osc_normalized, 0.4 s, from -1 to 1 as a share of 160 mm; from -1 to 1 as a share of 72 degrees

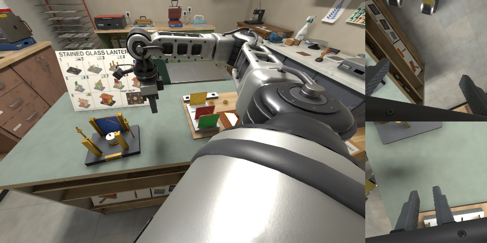R 390 -283 162, 0 0 -100, 77 -63 1, 22. L 237 149 300, 0 0 -100, 0 100 0, 110. Base. Head -53 47. Camera 88 -64 461, 41 -55 -73, -80 -60 0

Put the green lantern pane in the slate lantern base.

[-0.423, -0.380, -0.040, 0.003, -0.003, -0.033, 0.59, 0.000, 0.000, 0.000, 0.000, 0.000, 0.000, -1.00, 0.000, 0.000, 0.000, 0.000, 0.000]
